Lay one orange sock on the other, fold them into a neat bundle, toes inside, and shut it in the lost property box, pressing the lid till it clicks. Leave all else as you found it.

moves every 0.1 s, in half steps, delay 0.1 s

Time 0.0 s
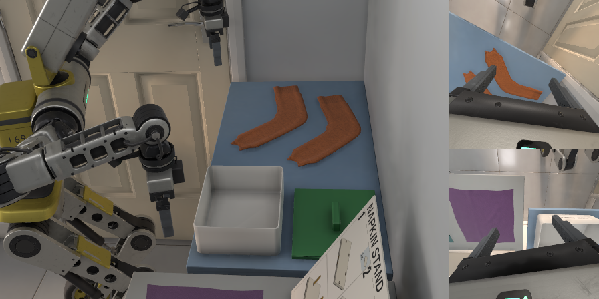C535 R457695475500600500487500599110e388654458 L479682632500600500486500599110e421638673

hold
R502500500
R506502503500498498500
R513504505501498492500
R523506509503496488500
R533508514504494484500
R544510521504490478500
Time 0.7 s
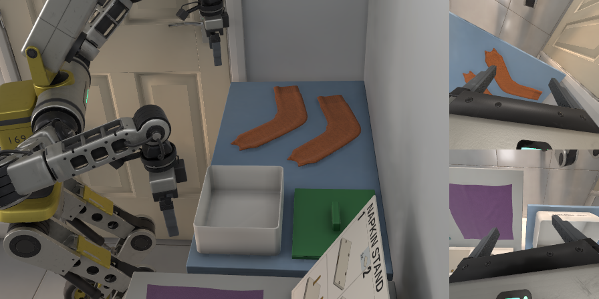C535 R461696477506600501484500599110e389657457 L479682632500600500486500599110e421638673

R554508526505488472500e515536490
R563506533507488469500e521546488
R570500542510486465500e525546491
R577492551510484459500e527548493
R582482559511482451500e525556493
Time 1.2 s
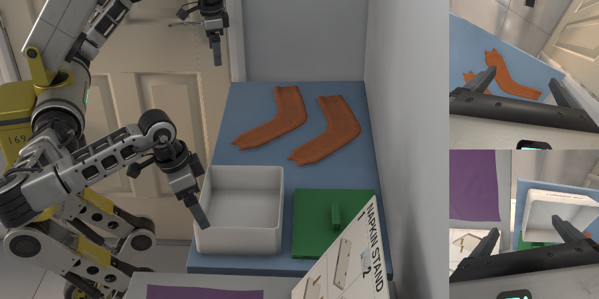C535 R479697487537592511471500596110e395668455 L479682632500600500486500599110e421638673

R587468570514480445500e532560497
R590452580517478439500
R586440584515478435500
R577426585513478433500e540552506
R566420581509478431500
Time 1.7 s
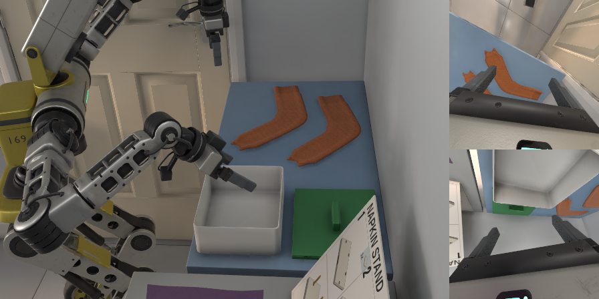C535 R500686504572563529457508590110e405684455 L479682632500600500486500599110e421638673

R554418578506478430500e531534511
R540422577499478432500e529528511
R526428575493476431500e525518511
R510436577487474430500e519512508
R493446580485474432500e517508508
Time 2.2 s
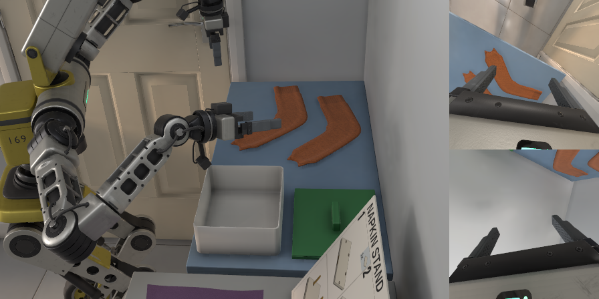C535 R511664527587507549453543577110e413691458 L480682632500600500486500599110e421638673

R475456584481472432500e513502505
R458468588479468431500e513500505
R440478594479464431500e515500506
R421486596479462431500
R401496596477458429500
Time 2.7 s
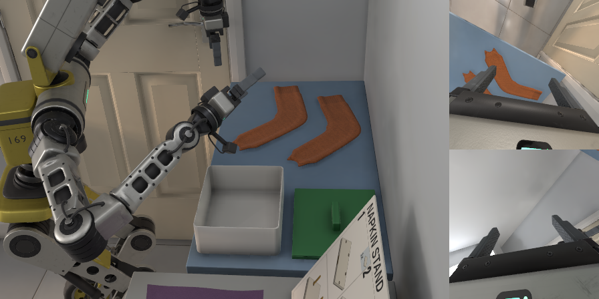C535 R501656549564473572470578556110e418692460 L480682632500600500486500599110e421638673

R387506592478454425500
R374514589479450419500e533492516
R366522582475448413500e540486520
R366532572474446407500e549480527
R377546561472448404500e555478534
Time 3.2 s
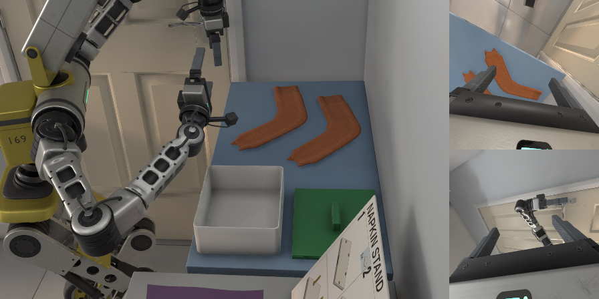C535 R469659573501467595518593532110e427690465 L479682632500600500486500599110e421638673

R398556549472450402500e560470543
R419566540472452404500e559462547
R441576526470454408500e554454544
R462580512467456414500e544448543
R486580500464458420500e539444546
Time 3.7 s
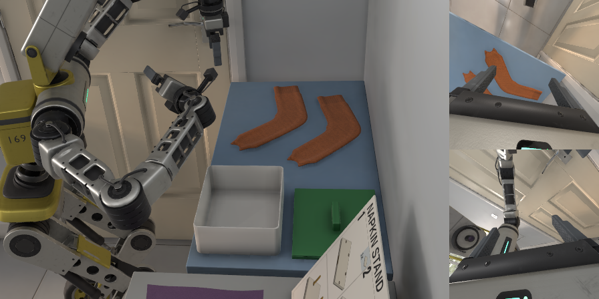C535 R446679584448525582578554533110e441680476 L480682632500600500486500599110e421638673

R505576490462462423500e533442548
R522568480461464429500e524440543
R535556472461468435500e516440538
R546544467460472441500e512442538
R550530463459474447500e508446537
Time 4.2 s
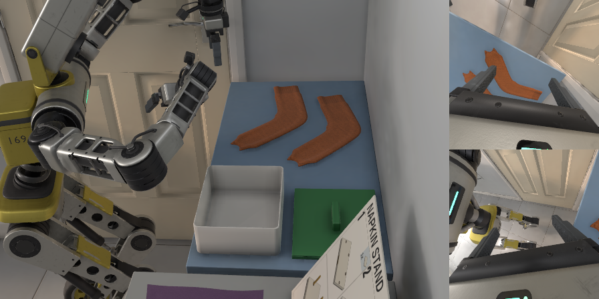C535 R452696578460579546586515548110e447664487 L479682632500600500486500599110e421638673

R552518463461478452500e504450535
R552508463464482458500e501454530
R548498465468486464500e497458526
R544492468471490469500e496464522
R537490474477494475500e496470520
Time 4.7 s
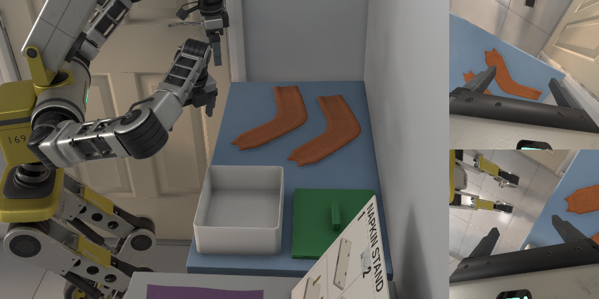C535 R465697569489599512581502559110e447653495 L480682632500600500486500599110e421638673

R528490479480494480500
R520492484485496486500
R513494491491498491500
R506496497
hold
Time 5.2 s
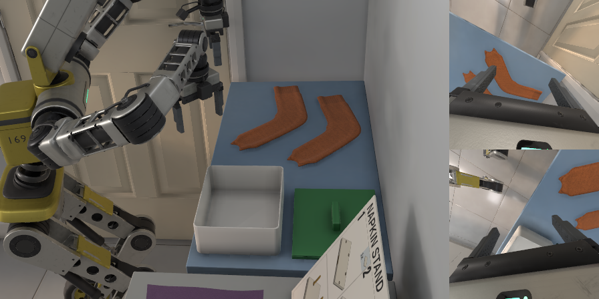C535 R470695565500600500579500561110e447649497 L479682632500600500486500599110e421638673

R500500500
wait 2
B501500496
B502500486
B505500472
R500500498 L500500498 B508500458
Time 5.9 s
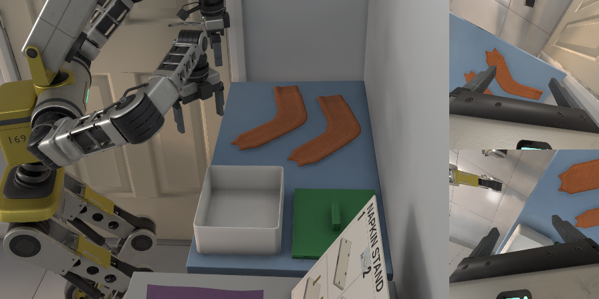C535 R470695562500600500581500559110e444649494 L481682629500600500489500599110e426638671

B510499447
R500500498 L502500496 B511499438
R498500498 B512499430
B513499426
B513499425
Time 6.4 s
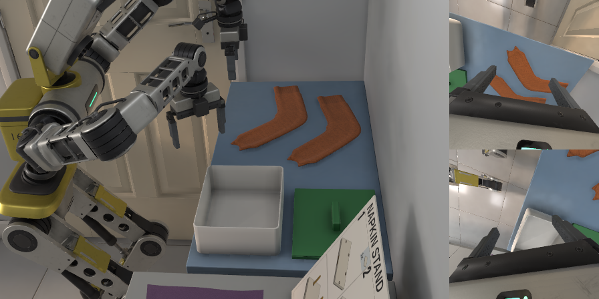C535 R469695540500600500592500540110e428649478 L495682602500600500511500599110e452638654

B513499426
B512500430
B511500437
B509500447
L500500502 B508499458
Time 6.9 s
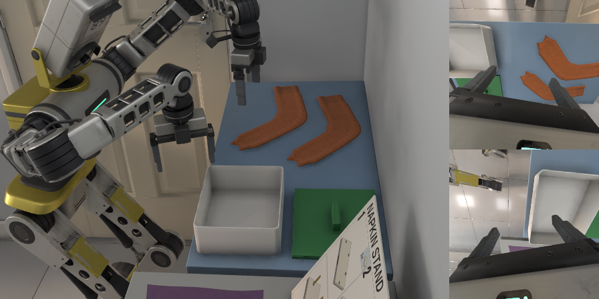C535 R462695515500600501599500515110e407649467 L503682569500600500536500593110e473638631

B505499471
L500500502 B503500485
R502500502 L500500504 B506500496
B518500501
B533500501
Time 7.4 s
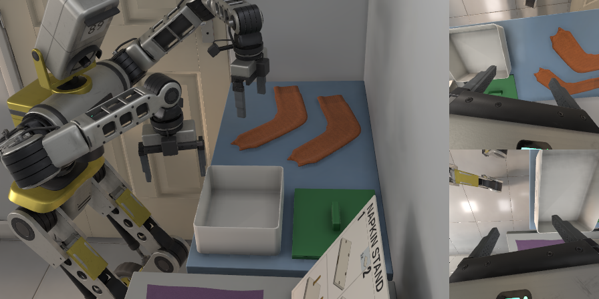C535 R461695508500600500600500508110e405649464 L505681559500600500543500590110e480638625

B546500500
B551500500
B547500500
B536500500
B519500500
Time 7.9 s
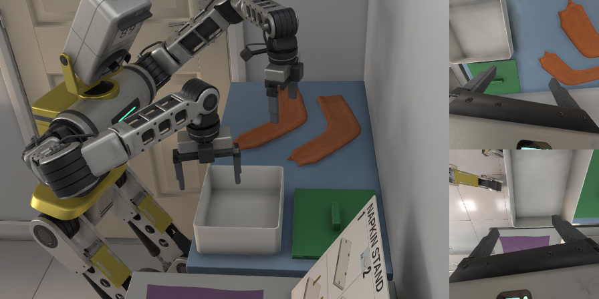C535 R482696498500600500600500508110e426649453 L526682549500600500543500591110e501638615

B506500503
B501500512
B504500524
B508501536
R502500502 L502500502 B512501547
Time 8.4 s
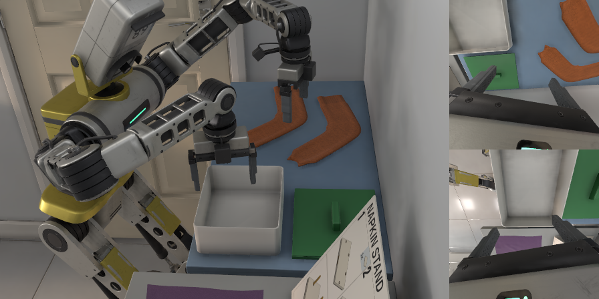C535 R489695500500600500599500513110e437649454 L531682553500600500538500592110e501638620

B514501557
B516500565
R502500500 B517501571
L500500502 B519501576
B519501578
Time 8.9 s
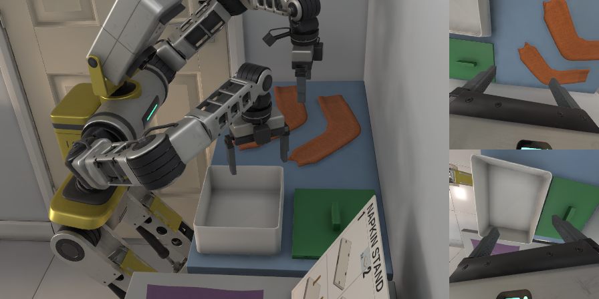C535 R510695518500600500594500535110e472649462 L538682580500600500516500599110e493638639

B519501579
B518502577
B517502573
B516501567
B515500560
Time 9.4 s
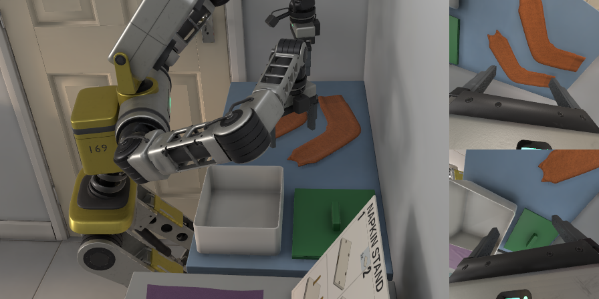C535 R530695549500600500578500562110e507649481 L538682617500600500485500599110e479638657

L500500498 B512500552
B510501542
B507501530
R500500498 L502500498 B504500518
hold
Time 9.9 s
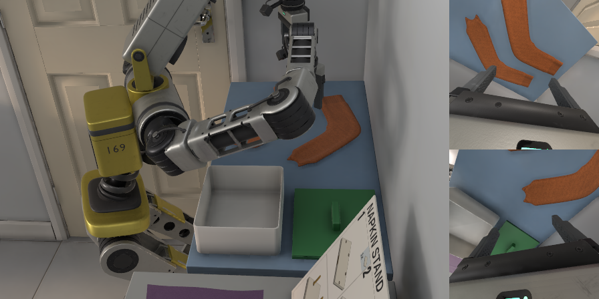C535 R536695565500600500569500573110e523649494 L534682633500600500471500596110e470638664

R498500496
hold
L500500500
hold
hold
R499508506500502500494 L509512509500500498494
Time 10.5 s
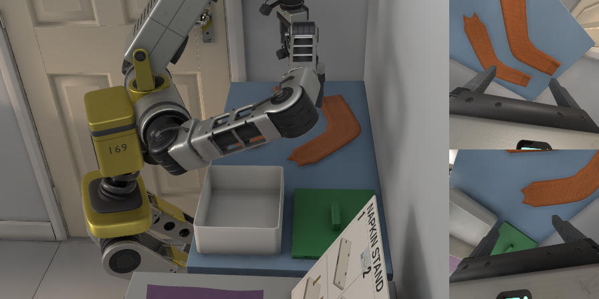C535 R535695565500600500569500573110e523649494 L534682632500600500471500596110e471638664

R499516512500504500473 L522528518500502498473
R497530524500506500500 L541552535500502496500
R497540532500508500478 L558570544503502492478
R496546536500510500500 L567582553503504490500
R496548538500510500478 L568584556503504490478
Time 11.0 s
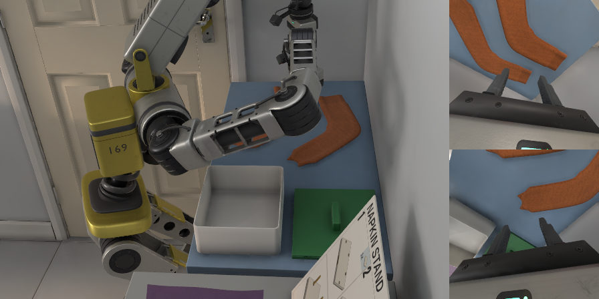C535 R535705572500600500574500567046e525651500 L548698643506600501474500596046e476646666

R496548538500510500500 L566582555503504490500
R494544536500510500495 L561576549503504490495e531542493
R495532526 L546558537e523530490
R498522516500504500500 L532536524503500494500
R499510508 L517516512500500496500
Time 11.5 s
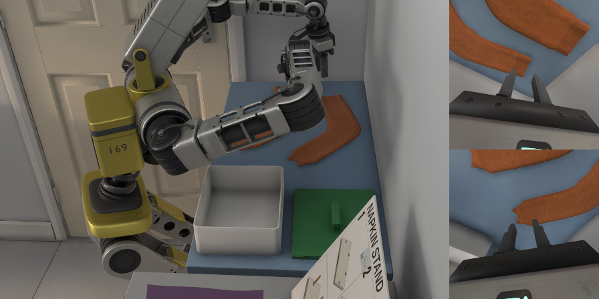C535 R534714579499600499578501563034e528654507 L561714653511599503475500597034e483656664

hold
L500500500
hold
hold
hold
R502520496 L506520497500500504500
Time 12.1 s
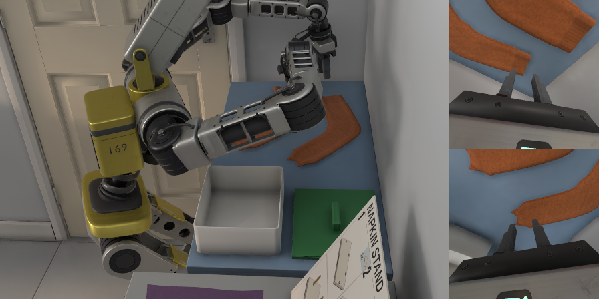C535 R534714579500600500578501563034e528655508 L561714653512599503475500597034e483657665

R507542495 L513542493499500508500
R511570491e509526495 L521572490497500512500
R511586489500498500500 L523586488497498514500
R509578491 L519578490497498512500
R505556494 L513556493
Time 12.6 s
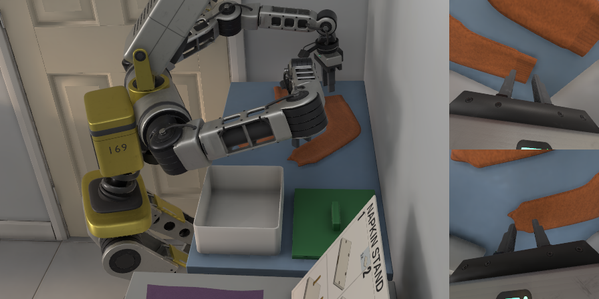C535 R536732577499600499577501563034e531662507 L566731651501600500474500597034e493669655

R500530498 L504530498500500502500
R500516498 L502516500
hold
L500502500
hold
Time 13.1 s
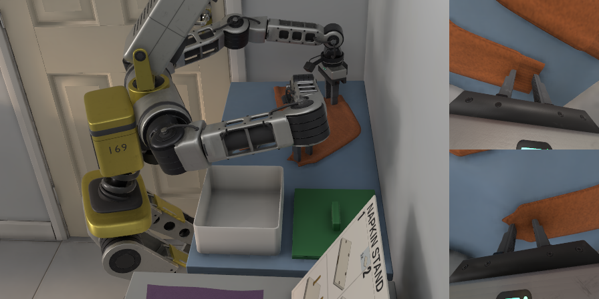C535 R536736577500600500577500563034e531664507 L566736650501600500474500597034e494673653

hold
L500504500
R502504500500500500490 L500504498500500500490
R504504502 L500504496
R506504505500500500490 L501506492500500500490
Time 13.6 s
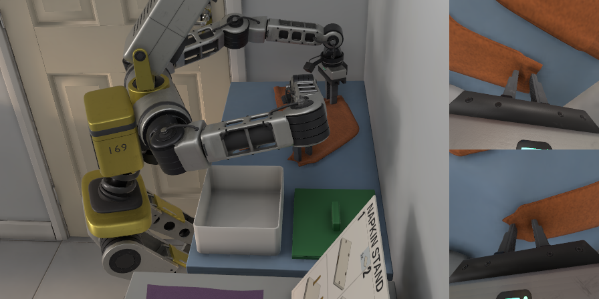C535 R537736577500600500577500563022e531665507 L566736650501600500474500597014e494672653

R508504505500500500490 L501506490500500500490
R508504505500500500490 L501506490500500500493
R509504507498500500493 L501506490
R509504507498500500494 L501506490498500500495
R507504507 L501504490
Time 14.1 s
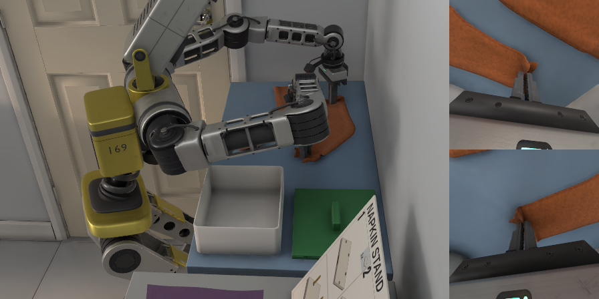C535 R539736579500600500577500563003e531665509 L566736648501600500474500597003e494672653

R506504505 L501504492
R504500502 L501500494500500502500
R502494502 L500494496
R498476504 L496476500
R493456507 L492456501
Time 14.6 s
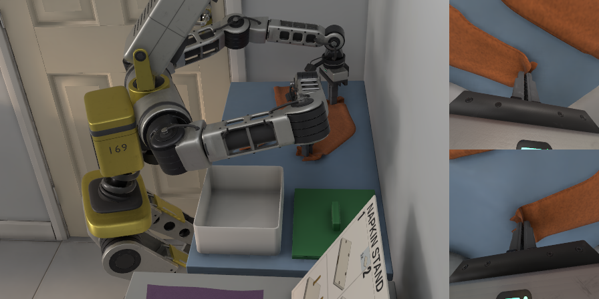C535 R539734579500600500577500563003e531664509 L566734647500600500474500597003e494671653

R489438511 L485438504
R487434513 L483434506
R487446511 L485446504
R491464507e493478505 L490464503
R498482504e496486504 L494484499
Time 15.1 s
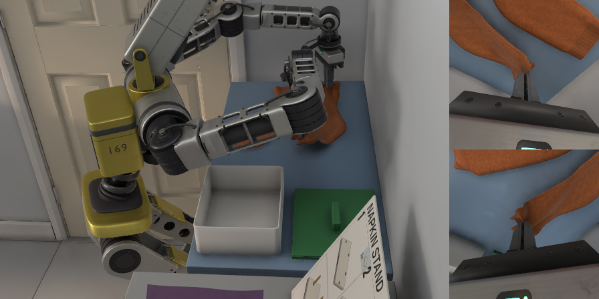C535 R536719582500600500577500563003e529657511 L563719648501600500474500597003e491663656

Re498494500 L498494500
hold
hold
hold
R483496510500502500500 L489496509500502500500
R463488522500504500500 L478488522500504500500
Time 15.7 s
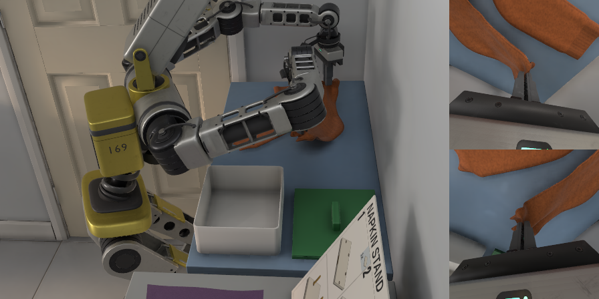C535 R534718583500600500578500563003e529656511 L561718649501600500475500597003e490662658

R437480540500506500500 L460480538500506500500
R420478548500508500500 L447478547500508502500e450472551
R416492549500508500500 L439492548500508502500
R421514544500506500500 L437512544500506502500
R430532537 L438534538
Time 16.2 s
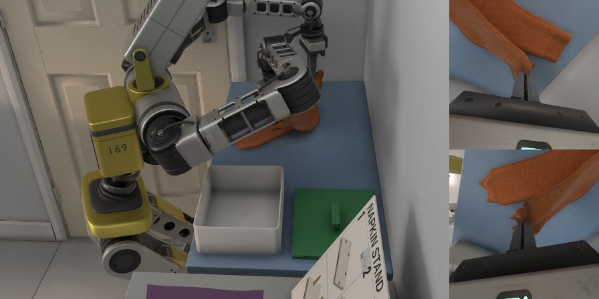C535 R514717596501600500582500558003e527652524 L547717661500600500481500598003e477657672

R438542532e493504548 L440544532
R443546526e493506546 L443546526
R447544524e493510544 L445542524
R458542520e494514538 L458540520
R470540513 L472540513
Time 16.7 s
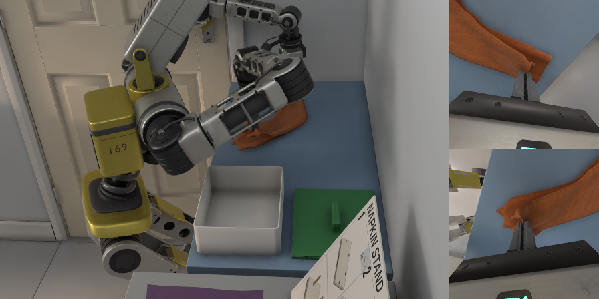C535 R501728602500600499582500558003e525654537 L534728667500600500481500598003e464660683

R485538506 L485540506
R496536502502500502504 L496536502
R498524500 L500524502
R498512498500500500512 L500512504500500500512
R494504495 L499506508
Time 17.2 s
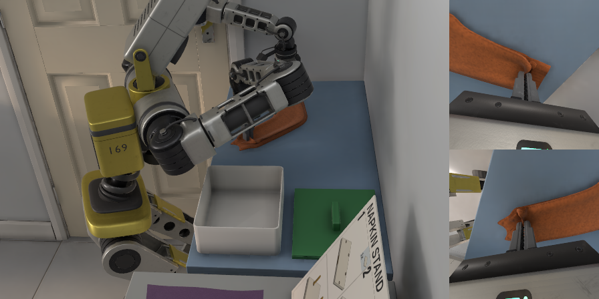C535 R499735603500600500582500558015e526658539 L532735668500600500481500598003e464664684

R493502493500500500512 L499504510500500500524
R491502493 L499502512
R491500493500500500509 L499502514500500500533
R493492493 L499494512
R494480495500500500509 L499480508500500500509
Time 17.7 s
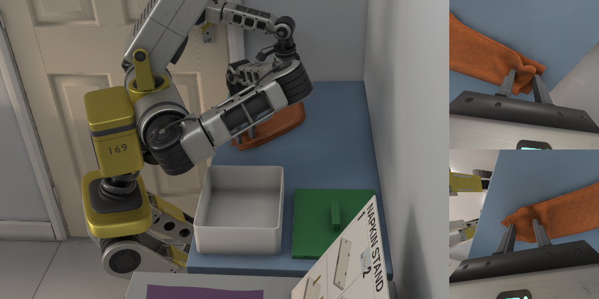C535 R497734601500600500582500558045e525657538 L532734671500600500481500598045e463664685

R496456498 L501454506
R498436500500500500507 L502436502500500500507
R500438500 L500438500e497472494
R500454500 L500454500
R500476500 L500474500
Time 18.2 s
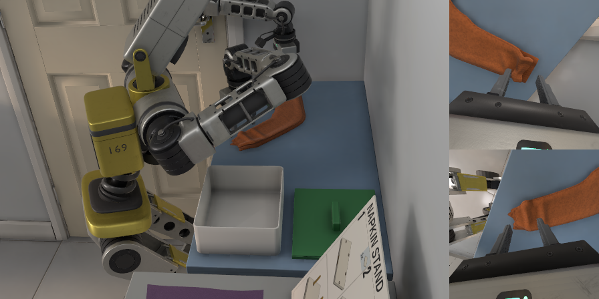C535 R496721601500600501582500558052e524651536 L532721672500600500481500598052e461659684

R500492500
hold
R500500500
R500504500 L500504500
R500520496502500498500 L500520502496502500500
R499540492505498494500 L500540502492504499500
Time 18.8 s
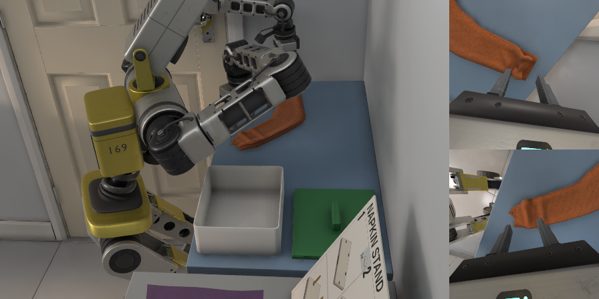C535 R496723600501600501582498558052e524651535 L532723672500600498482502598052e461659684

R499552492505498492500 L498554502490504499500
R499556492505498492500 L498556502492504499500
R501548494e501508508 L500546502
R500534498e499506508 L500532500498502500500
R500520500e499506506 L500520500
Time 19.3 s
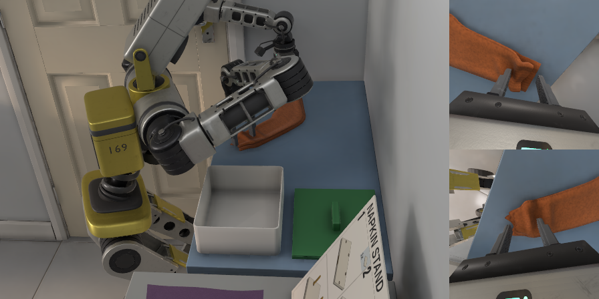C535 R496735599505600504581493559052e525654537 L531735672500600493485507599052e461665686

R500512500e502508504 L500514500
R500506500
L500504500
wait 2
R500504500500500500497 L500504500500500500497
R502504502500500500490 L500504498500500500485
